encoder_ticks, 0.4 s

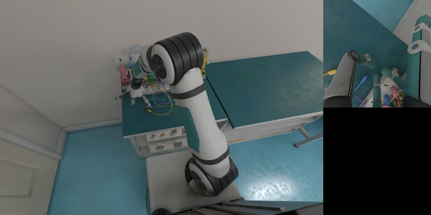R joints -23 35 102 12 33 33, 587 256 41, 12 18 -98, 94 -34 6, 21, tips 0 -19 132, 112 -36 130, 11 15 133, -11 15 133, -112 -36 129. Torso joints 622. Base. Head -10 56. Camera 13 176 756, 55 -10 -83, -17 -99 0
1786,2443,3211,2186,2424,2422,21,0,-19,132,112,-36,130,11,15,133,-11,15,133,-112,-36,129,622,0,0,2048,1936,2682

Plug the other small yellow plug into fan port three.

1785,2463,3213,2197,2396,2405,21,0,-18,133,114,-37,129,11,15,133,-11,15,133,-112,-36,130,622,0,0,2048,1936,2682
